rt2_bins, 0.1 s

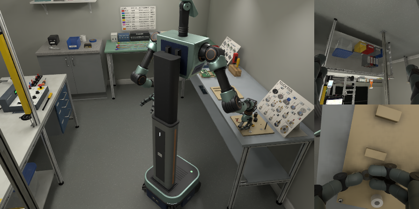R 303 -445 861, 0 0 -100, 93 -36 0, 8, tips 0 -14 129, 12 10 130, -12 11 130. L -28 298 882, -76 10 -65, -14 -99 0, 126, tips 0 75 145, 12 -74 147, -12 -74 147. Base. Camera -1138 -912 1964, 60 59 -54, 69 -72 -1

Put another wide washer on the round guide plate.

0 128 128 128 128 128 128 255 128 128 128 128 128 128 128 128 128 128 128 128 128 128 128 0 128 128 128 128 128 128 128 128 128 128 128 128
